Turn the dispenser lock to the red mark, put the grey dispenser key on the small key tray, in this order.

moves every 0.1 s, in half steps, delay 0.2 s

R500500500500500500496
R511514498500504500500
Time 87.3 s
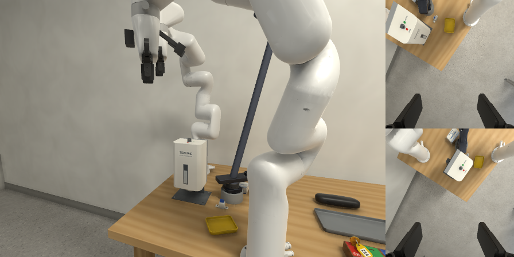C509 R466477448500600500524500403089e511473517 L470491382500600500524500403089e554475346

R526536494500512500482
R544562488500520500500
R557582486500526500477
R565594486500528500500
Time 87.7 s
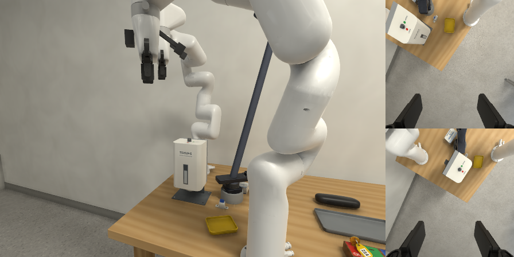C509 R471483447500600500516500401073e515473522 L470491382500600500524500403089e554475346

R567598485500530502480
R563600484500530502500
R561600485498530500476
R557604486498530500500
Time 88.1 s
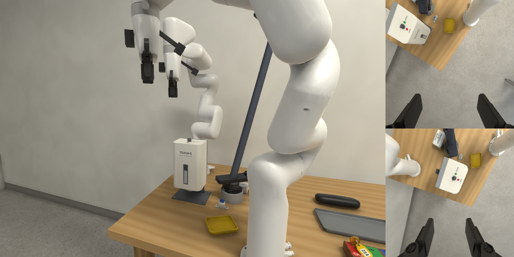C509 R484503444500600501496501400048e524475533 L470491382500600500524500403089e554475346

R554606488498530500489
R545602490498528500500
R534594494498526500500
R522576495498520500500
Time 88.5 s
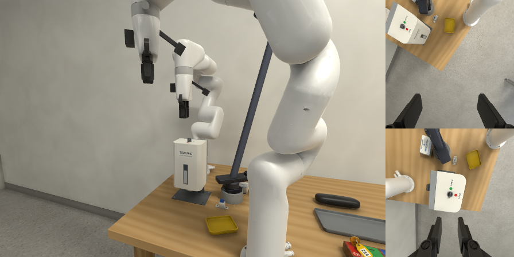C509 R495524441500600501475501403028e531478539 L470491382500600500524500403089e554475346

R513556497
R504534499
R504516501500500502500
hold
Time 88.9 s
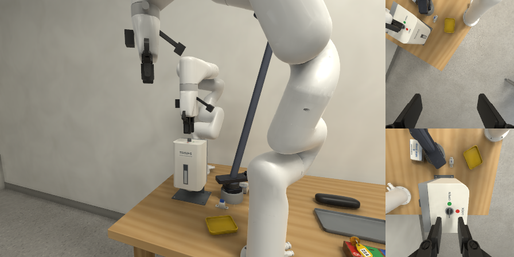C509 R498536441501600500467501406028e533479541 L470491382500600500524500403089e554475346

R500500500500500500500
R498500500
R498502500500500500493
R500516498
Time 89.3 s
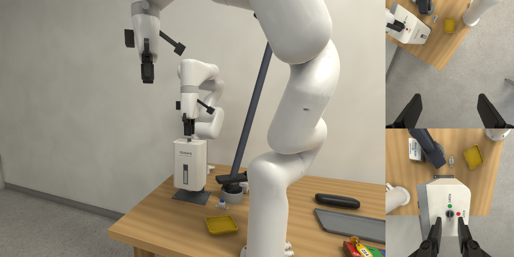C509 R498537441500600500466500406028e533479541 L470491382500600500524500403089e554475346

R500530500500500500486
R500532500
R500522500
R500512500
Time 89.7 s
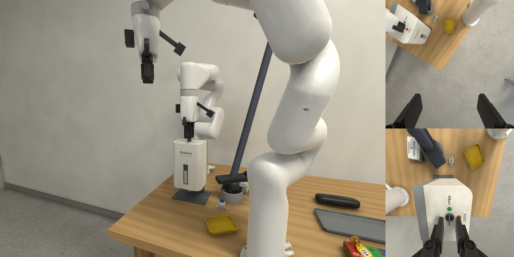C509 R498541440500600500466500406017e533479541 L470491382500600500524500403089e554475346

hold
hold
R500500500500500500486
hold
hold
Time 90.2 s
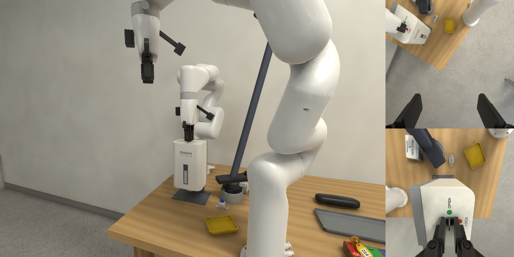C509 R498543440500600500466500406014e533479541 L470491382500600500524500403089e554475346

hold
hold
hold
hold
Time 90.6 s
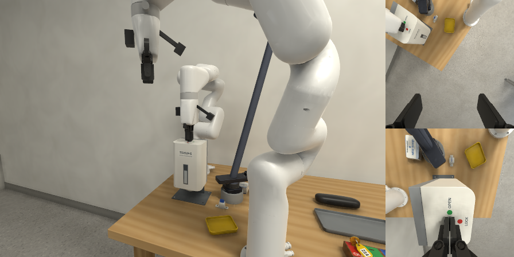C509 R498543441500600500466500406002e533479541 L470491382500600500524500403089e554475346

hold
R500498500500526500500
R500498500500556500500
R500498498500586500500
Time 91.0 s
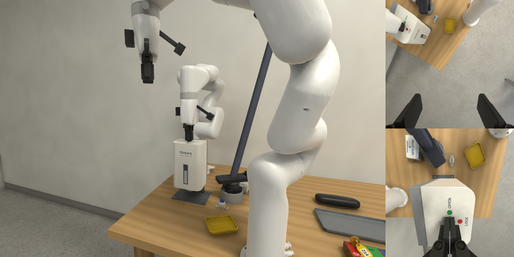C509 R498543441500600500465500406001e533479541 L470491382500600500524500403089e554475346

R500498498500602500500
R500498498500612502500e543512483
R500498498500612502500
R500498498500614502500
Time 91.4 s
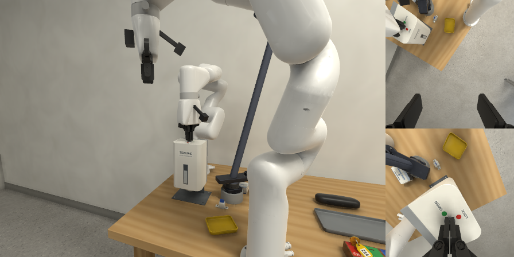C509 R498543441500600501412501452001e539481538 L470491382500600500524500403089e554475346

R499498498498610500500
R499498498500592502500
R499498498500566502500
hold
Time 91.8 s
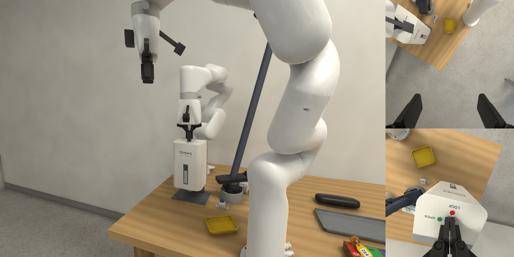C509 R498543441501600501403501524001e547483535 L470491382500600500524500403089e554475346

R499494498498502501500
R499482498
R499470498498494500500
R499458498
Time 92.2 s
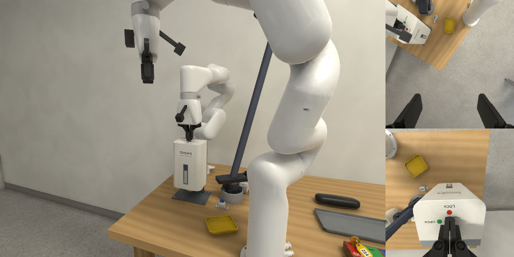C509 R498543441500600501407500536001e548484534 L470491382500600500524500403089e554475346

R499458498
R498472501
R500490502
hold
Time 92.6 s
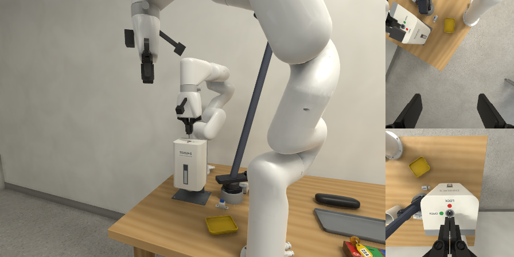C509 R498535440500600500406500535001e547484534 L470491382500600500524500403089e554475346

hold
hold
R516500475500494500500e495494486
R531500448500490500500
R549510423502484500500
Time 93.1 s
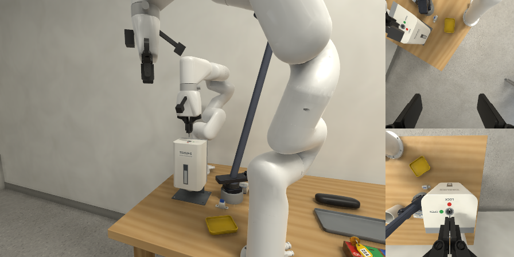C509 R498534440500600500406500534001e547483533 L470491382500600500524500403089e554475346

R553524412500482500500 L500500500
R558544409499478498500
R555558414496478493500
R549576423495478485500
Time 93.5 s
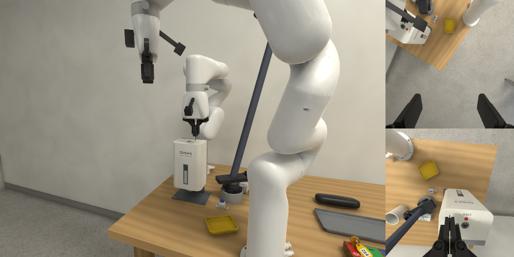C509 R508538424500600501403500523001e538478524 L470491382500600500524500403089e554475346

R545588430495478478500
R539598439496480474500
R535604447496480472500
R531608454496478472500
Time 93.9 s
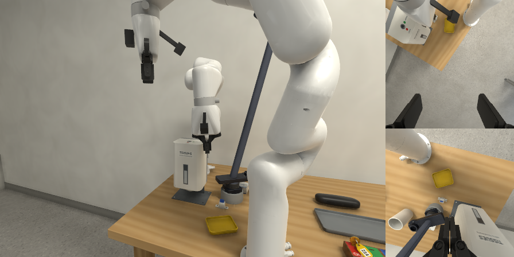C509 R517553409512599501401512508001e520474512 L470491382500600500524500403089e554475346

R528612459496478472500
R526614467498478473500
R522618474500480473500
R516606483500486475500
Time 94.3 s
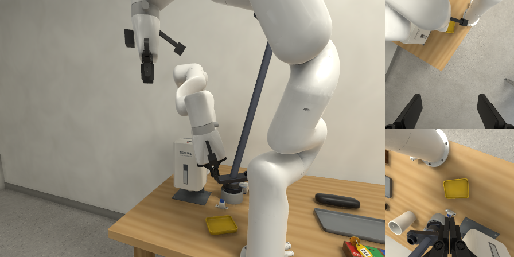C509 R523571401528596502404528495001e501477500 L470491382500600500524500403089e554475346

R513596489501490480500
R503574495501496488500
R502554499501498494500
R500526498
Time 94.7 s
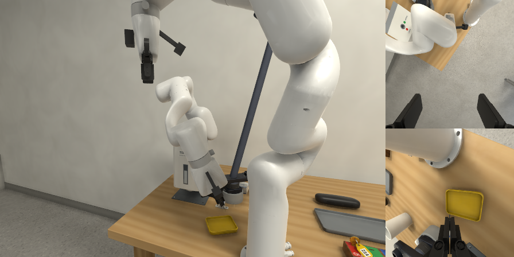C509 R526593397544590507412544485001e484489485 L470491382500600500524500403089e554475346

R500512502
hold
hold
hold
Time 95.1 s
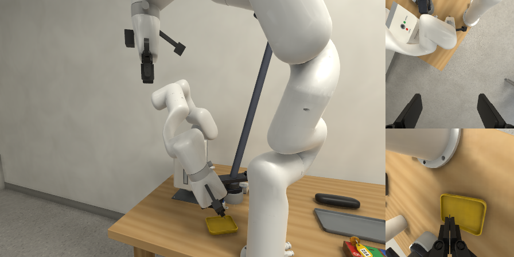C509 R527600396546588508413547485001e481492481 L470491382500600500524500403089e554475346

R500516500
R500532500
R500536502
R500522498
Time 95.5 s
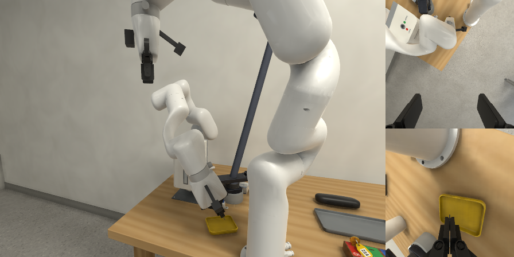C509 R527603396546588509413547485001e480494480 L470491382500600500524500403089e554475346

R502510499
hold
hold
hold
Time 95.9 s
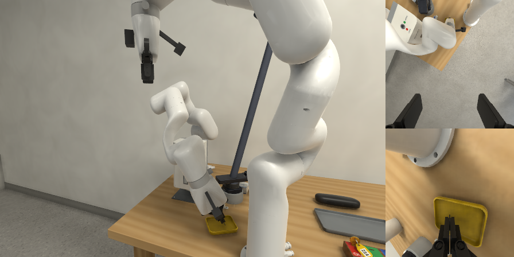C509 R527606396546588508413547485001e480495478 L470491382500600500524500403089e554475346

R500500500500500500522
hold
hold
hold
hold
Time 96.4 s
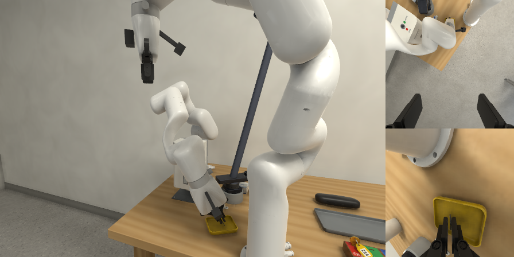C509 R527606396546588508413547485010e480495479 L470491382500600500524500403089e554475346

hold
R498496500500500500506
R496482501
R492462498500500500539
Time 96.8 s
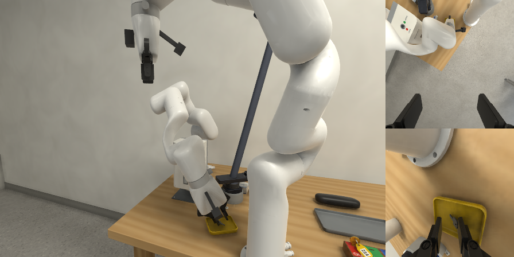C509 R527606396546588509413547485031e480495479 L470491382500600500524500403089e554475346

R488434497e503476530
R484412496500500500540
R479394493498500500540
R482396496500500498536
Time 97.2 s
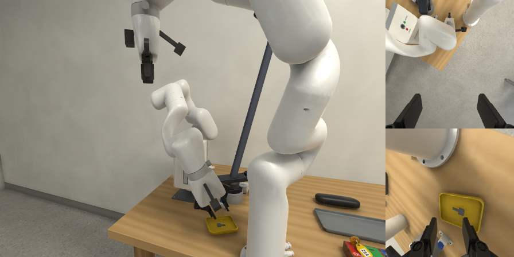C509 R524594396546589508413546485053e481491484 L470491382500600500524500403089e554475346

R486414499
R488440499
R496470501
R498488500
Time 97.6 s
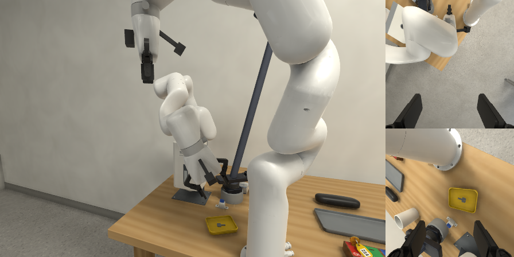C509 R521577396546588507413547485088e485485491 L470491382500600500524500403089e554475346

hold
hold
hold
hold
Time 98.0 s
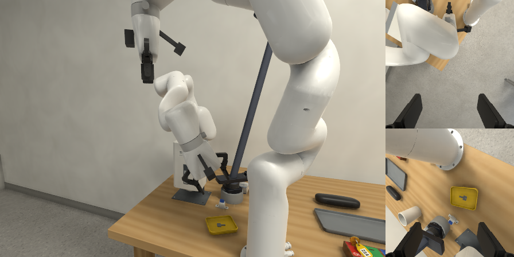C509 R521575396546588508413547485089e485485491 L470491382500600500524500403089e554475346

hold
hold
hold
hold
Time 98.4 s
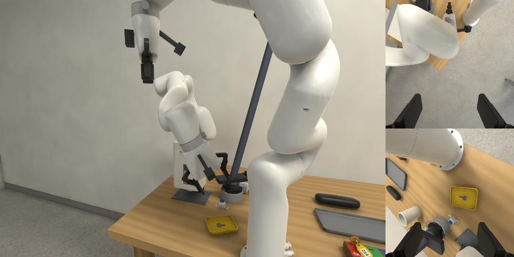C509 R521575395547588508413547485089e485485491 L470491382500600500524500403089e554475346

hold
hold
hold
hold
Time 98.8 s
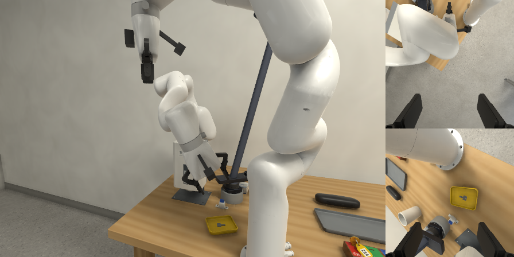C509 R521575395547588508413547485089e485485491 L470491382500600500524500403089e554475346

done
